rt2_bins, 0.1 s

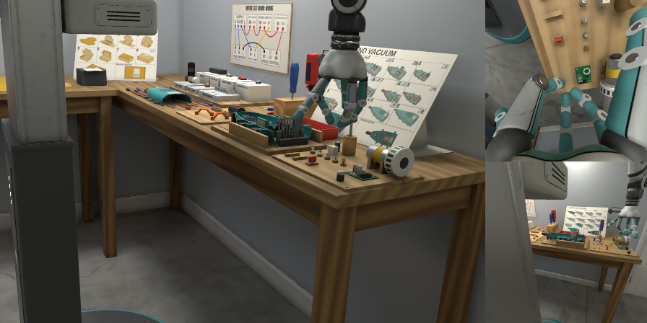R 474 -385 980, 0 0 -100, 42 -91 0, 15, tips 0 -16 146, 112 -37 129, 9 13 146, -10 12 147, -113 -37 129. Base. Camera -221 -1229 1179, 46 84 -27, 88 -47 4

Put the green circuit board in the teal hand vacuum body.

0 132 124 128 128 128 128 231 128 128 128 128 128 128 128 128 128 128 128 128 128 128 128 128 128 128
